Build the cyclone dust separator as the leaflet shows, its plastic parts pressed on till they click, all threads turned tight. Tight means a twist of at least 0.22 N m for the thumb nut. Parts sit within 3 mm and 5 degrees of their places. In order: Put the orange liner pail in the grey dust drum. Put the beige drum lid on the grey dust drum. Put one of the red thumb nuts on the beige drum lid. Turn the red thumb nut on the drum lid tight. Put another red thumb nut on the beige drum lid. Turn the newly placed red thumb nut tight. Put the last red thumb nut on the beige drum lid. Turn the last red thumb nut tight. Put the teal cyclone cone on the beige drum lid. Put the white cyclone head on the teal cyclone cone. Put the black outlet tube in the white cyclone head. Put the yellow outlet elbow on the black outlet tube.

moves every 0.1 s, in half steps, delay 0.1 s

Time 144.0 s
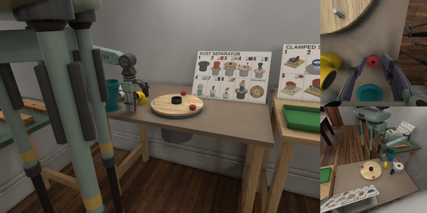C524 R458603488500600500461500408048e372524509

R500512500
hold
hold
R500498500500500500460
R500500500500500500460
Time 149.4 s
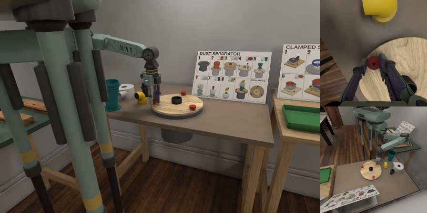C524 R487595492500600500569500572031e401515513

hold
hold
hold
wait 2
R501500503500534500504
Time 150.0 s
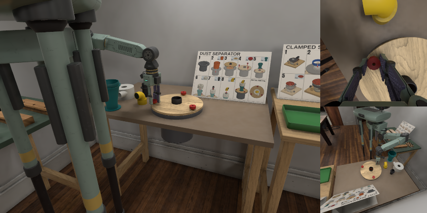C524 R487595492501600500569500572031e400515513

R501500503500572500500
R501500503500596500500
R501500503500612500500
R501500503500618500500
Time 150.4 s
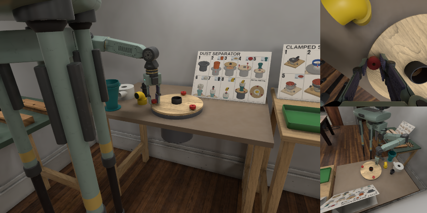C524 R487596492500600500599500513031e400519514

R501500503501618498500
R501500503501620498500
R502500501500620500500
R502500501501620498500
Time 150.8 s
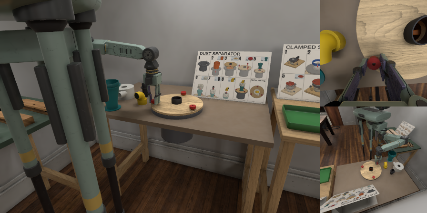C524 R487596492500600500564500423031e400524515

R502500501501620498500
R502500501501620498500e501528504
R502500501501618498500
R500500500501620498500
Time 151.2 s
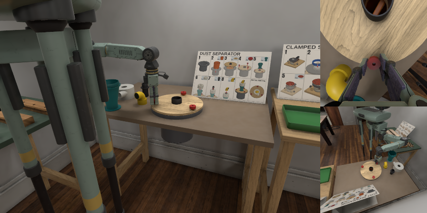C524 R487596493500600500491500400031e400529516

R500500500500620500500
R500500500500620500500
R500500500501620498500
R500500500500620500500
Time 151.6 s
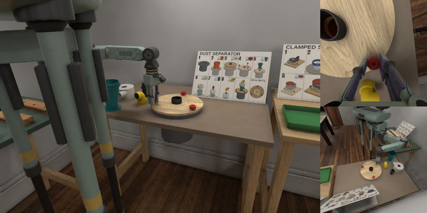C524 R487596493500600500417500445031e400533517

R500500500500618500500
R500500500501618498500
R500500500501620498500
R500500500501620498500e497518501
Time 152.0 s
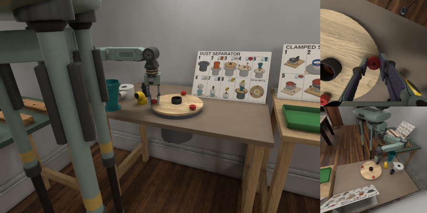C524 R487596492500600500405500530031e400535517

R499500502501620498500
R499500502501620498500
R499500502501618498500
R499500502501602498500
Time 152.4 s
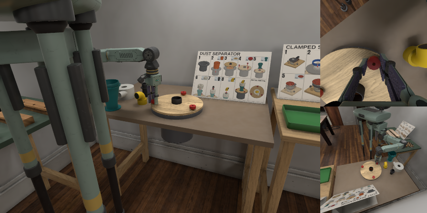C524 R487596492500600500463500593031e400538517

R499500502501586498512
R499500502500548500500
R499500502500518500500
hold
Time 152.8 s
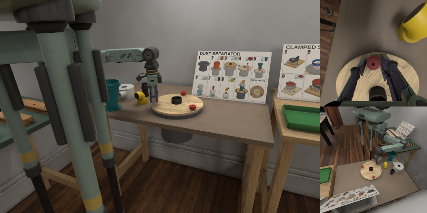C524 R487596493500600500504500600043e400539517

R501500498500494500500
R501500498500468500500
R500500500500440500500
R500500500500412500500e500498500
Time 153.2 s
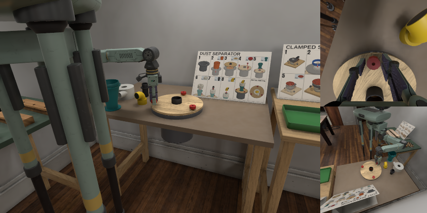C524 R487596492500600500481500598043e400538517

R500500500500390500500
R500500500498384499500
R500500500498380499500
R499500502500380500500
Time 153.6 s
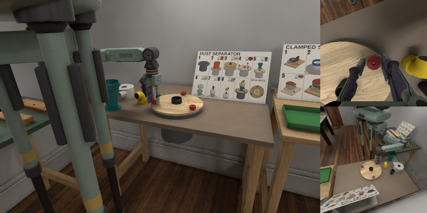C524 R487596492501600500413501550043e400536517

R500500500500382500500e498490499
R500500500500380500500
R500502500500380500500
R500500500500380500500
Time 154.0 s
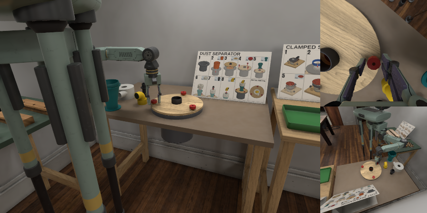C524 R487596493500600500412500452043e400533517

R500498500498382499500e496488499
R500500500498384499500
R500502500500382500500
R500500500500382500500
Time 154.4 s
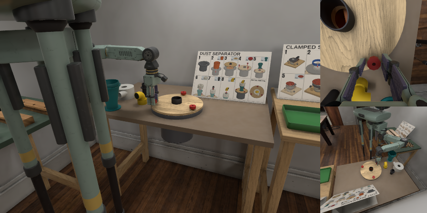C524 R487596493501600500470500404043e400530516

R500498500500380500500e501488498
R500500500500380500500
R500500500498382499500
R500500500498382499500
